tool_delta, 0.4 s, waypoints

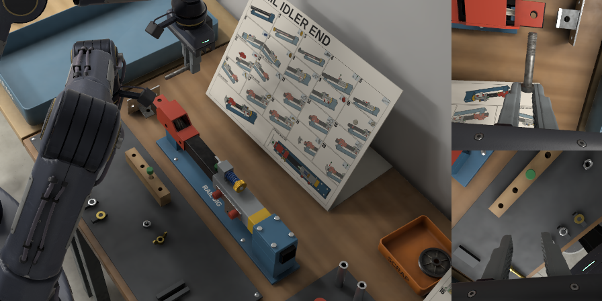R -228 1079 898, 0 100 1, -10 1 -99, 33. L -73 1053 1089, 0 100 0, -57 0 82, 13. Base. Camera 1206, 0 78 63, 100 0 0

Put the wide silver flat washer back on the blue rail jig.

R444534564499498429500 L491445552500500500487 B500500500
